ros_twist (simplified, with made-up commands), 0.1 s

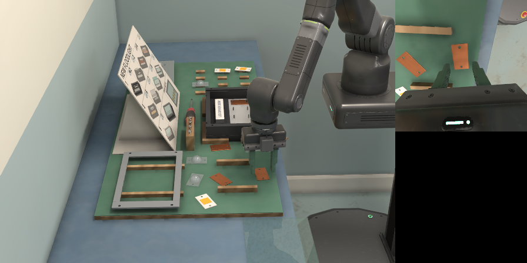R 414 374 43, 0 0 -100, -99 -13 0, 45. Base. Camera 557 1758 932, 2 -87 -49, -100 -1 -3

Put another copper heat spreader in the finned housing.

twist: {linear: {x: 0.004, y: -0.037, z: 0.001}, angular: {x: 0.00, y: 0.00, z: 0.00}}
gripper: {position: 0.045}
cmd_vel: {linear: {x: 0.000, y: 0.000}, angular: {z: 0.00}}
